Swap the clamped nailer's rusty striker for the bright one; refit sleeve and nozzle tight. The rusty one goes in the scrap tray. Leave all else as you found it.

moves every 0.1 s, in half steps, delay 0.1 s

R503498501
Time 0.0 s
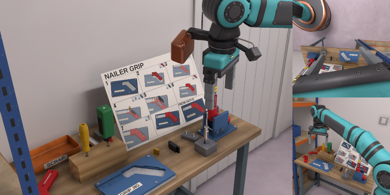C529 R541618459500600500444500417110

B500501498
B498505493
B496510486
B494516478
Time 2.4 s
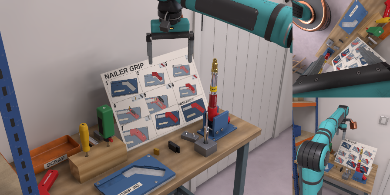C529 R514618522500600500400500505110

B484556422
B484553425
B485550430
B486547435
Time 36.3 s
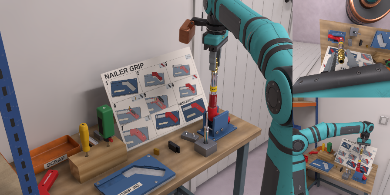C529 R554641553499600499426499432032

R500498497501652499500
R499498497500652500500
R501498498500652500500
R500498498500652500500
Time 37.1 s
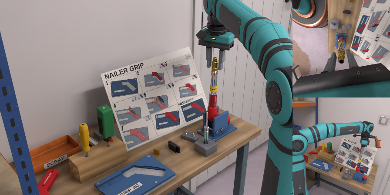C529 R554641553499600500428499570032

R501498498498650499500
R501498498500652500500
R501498498500652500500
R500498498500644500500
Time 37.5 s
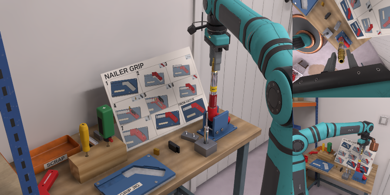C529 R555641553500600500500500600032

R500498496498606500500
R501498496498562501500
hold
hold
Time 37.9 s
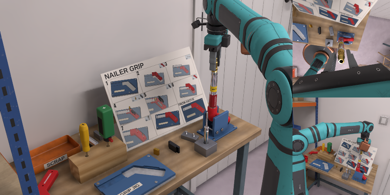C529 R554641553500600500553500585032

hold
hold
R499496498500500500468
hold
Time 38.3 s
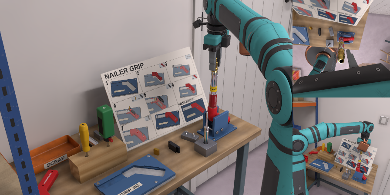C529 R555641553500600499554501584030

hold
R501498497
R501498497500494500500
R501498497501456502500
R501498497501412502500
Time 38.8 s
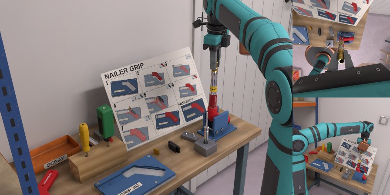C529 R554641553500600499551501586018

R501498497503376501500
R501498497503358501500
R500498498502352500500
R500498498502350500500
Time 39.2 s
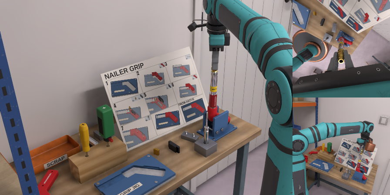C529 R555641553500600499494501600018

R500498498502350500500
R499498497501348503500
R499498497502348501500
R500498497501348501500
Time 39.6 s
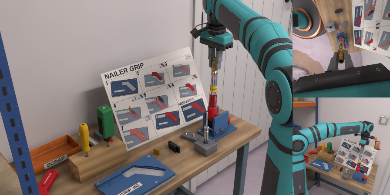C529 R554641553500600500424501565018

R501498497501348502500
R500498496501348502500
R501498496500348502500
R500498496500350502500
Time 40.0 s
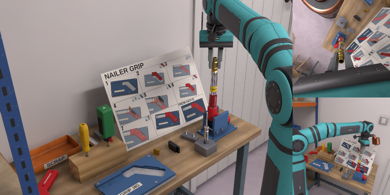C529 R554641553500600500401500490018

R501498496500350502500
R502498496499350502500
R502498497499348502500
R501498496500348500500
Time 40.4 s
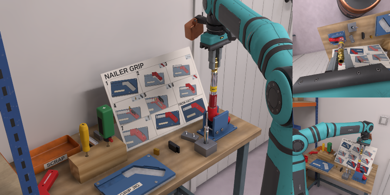C529 R554641553500600500446500416018

R502498496500348500500
R501498497500348500500
R502498498500348500500
R502498496500348500500
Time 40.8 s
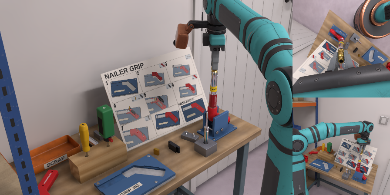C529 R554641553500600500514500401018

R503498497500350500500
R502498496500350500500
R501498498500350500500
R501498499500356500500
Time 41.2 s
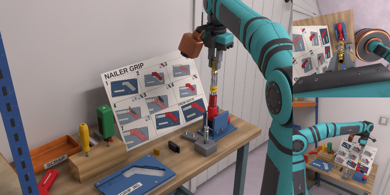C529 R554641553499600500581501441018

R501498497500392500500
R501498497
hold
hold
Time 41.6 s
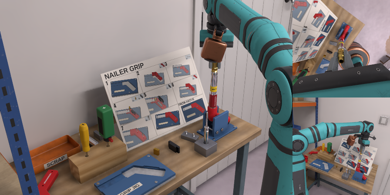C529 R554641553500600500600500492018

hold
hold
R502498498500500500514
hold
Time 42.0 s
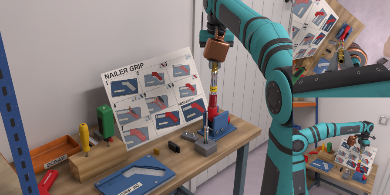C529 R554641553500600500600500494027

hold
hold
R500496498500506500500
R500496498500544500500
R500498498500588500500
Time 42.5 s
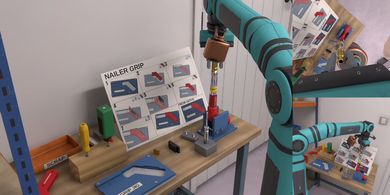C529 R555641553500600500599500490032

R500498496500624500500
R501498496500642500500
R501498497500648500500
R501498497500650500500
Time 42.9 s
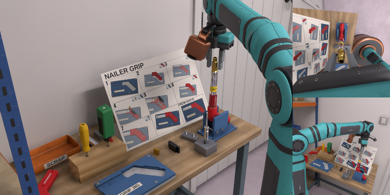C529 R554641553500600500570500429032

R500498497500652500500
R499496497500652500500
R501496496500652500500
R500496498500652500500
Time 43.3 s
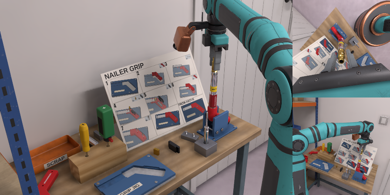C529 R554641553500600499497499400032

R502498498502650500500
R501498498502650500500
R501498497502650499500
R500498497500652500500
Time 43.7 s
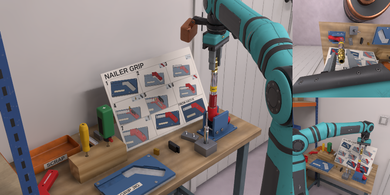C529 R555641553500600500426500432032

R500498497500652500500
R499498497500652500500
R501496496500652500500
R501496496500652498500
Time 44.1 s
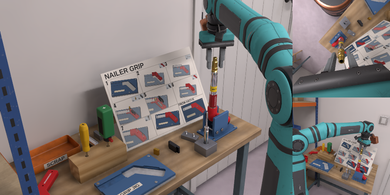C529 R554641553499600500400499507032

R500496496500652498500
R499498498499650498500
R499498498500650500500
R500498497500650500500
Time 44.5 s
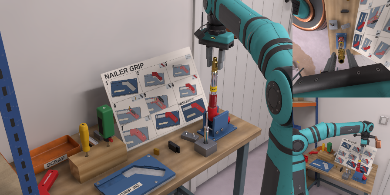C529 R554641553500600500443500582032

R500498497500652500500
R502498496500652500500
R501498498498652499500
R500498498498644500500
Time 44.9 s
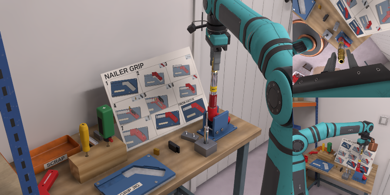C529 R554641553500600500521500598032

R500496498498606500500
R501496497500562500500
hold
R501498497
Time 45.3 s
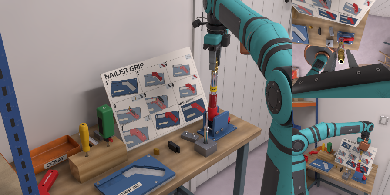C529 R554641553500600500554500584032

hold
hold
R501498497500500500468
hold
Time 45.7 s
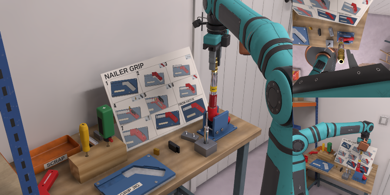C529 R554641553500600500554500584021

hold
hold
R501498497500494500500
R501498497500456500500
R501498497500412500500
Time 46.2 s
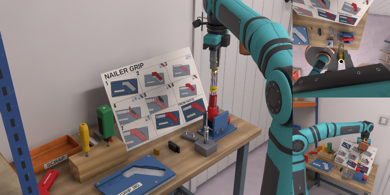C529 R554641553500600500546500589018

R501498497500376500500
R501498497500358500500
R501498498500352500500
R502498498500350500500
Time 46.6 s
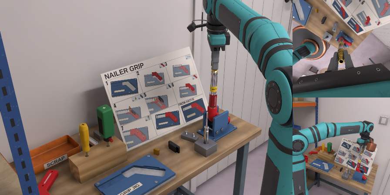C529 R554641553500600500484500599018

R500496498500348500500
R501496498500348500500
R501496498500348500500
R500498497500350500500
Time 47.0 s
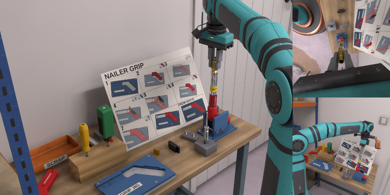C529 R554641553500600500412500548018

R501498497500350500500
R501498497500348500500
R502498498500348500500
R500498498500348500500
